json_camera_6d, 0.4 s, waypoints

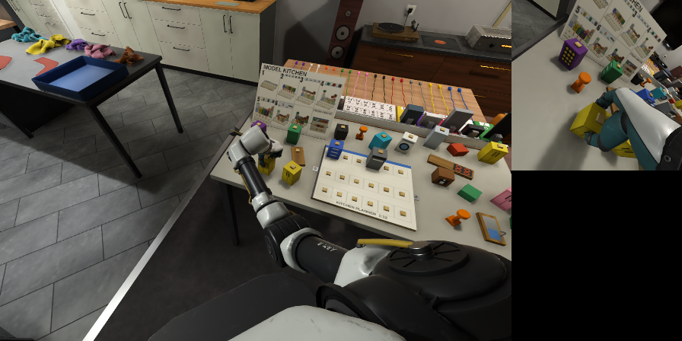R 45 -42 856, 0 64 77, 55 -64 53, 45, tips 15 17 124, 23 78 125, 7 77 125, -10 40 62, -21 40 56. Base. Head -24 50. Camera 695, 0 -64 -77
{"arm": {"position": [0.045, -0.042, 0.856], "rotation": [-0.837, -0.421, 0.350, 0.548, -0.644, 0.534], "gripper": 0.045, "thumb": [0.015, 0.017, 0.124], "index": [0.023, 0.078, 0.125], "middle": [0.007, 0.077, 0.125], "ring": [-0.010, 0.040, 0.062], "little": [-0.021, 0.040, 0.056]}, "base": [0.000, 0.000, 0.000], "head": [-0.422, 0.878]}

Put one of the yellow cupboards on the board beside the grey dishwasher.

{"arm": {"position": [0.045, -0.049, 0.848], "rotation": [-0.832, -0.428, 0.353, 0.554, -0.641, 0.530], "gripper": 0.032, "thumb": [0.018, 0.050, 0.115], "index": [0.022, 0.060, 0.122], "middle": [0.006, 0.061, 0.121], "ring": [-0.010, 0.041, 0.057], "little": [-0.021, 0.040, 0.053]}, "base": [0.000, 0.000, 0.000], "head": [-0.422, 0.878]}
